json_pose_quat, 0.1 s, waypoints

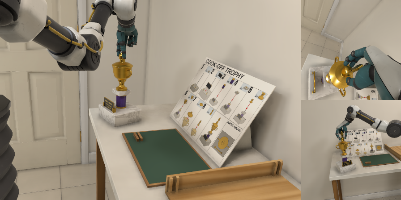R 676 -329 275, 0 0 -100, 100 1 0, 25, tips 7 27 125, 32 64 125, 12 71 125, -10 42 62, -21 40 55. Base. Camera -458 -440 498, 94 -1 -34, 1 -100 6
{"arm": {"position": [0.676, -0.329, 0.275], "rotation": [0.001, 0.702, 0.712, -0.001], "gripper": 0.025, "thumb": [0.007, 0.027, 0.125], "index": [0.032, 0.064, 0.125], "middle": [0.012, 0.071, 0.125], "ring": [-0.010, 0.042, 0.062], "little": [-0.021, 0.040, 0.055]}, "base": [0.000, 0.000, 0.000]}

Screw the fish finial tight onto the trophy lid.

{"arm": {"position": [0.676, -0.329, 0.276], "rotation": [0.002, 0.706, 0.708, 0.001], "gripper": 0.003, "thumb": [0.013, 0.045, 0.121], "index": [0.027, 0.053, 0.123], "middle": [0.011, 0.059, 0.123]}, "base": [0.000, 0.000, 0.001]}
